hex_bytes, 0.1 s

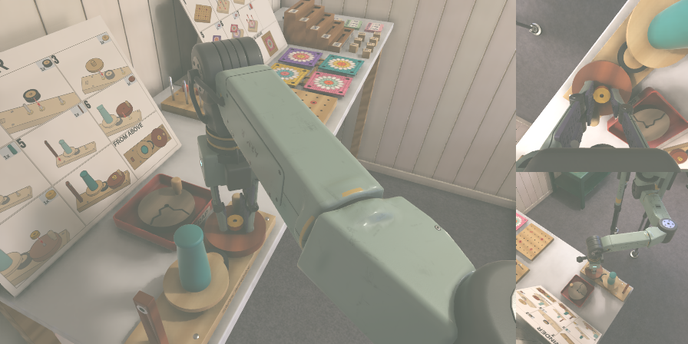R -33 424 394, 0 100 0, -96 0 -28, 26. Camera 485, 1 64 77, 100 -1 0

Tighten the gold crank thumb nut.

7F97FF7FD7FD7FFAC0DCF
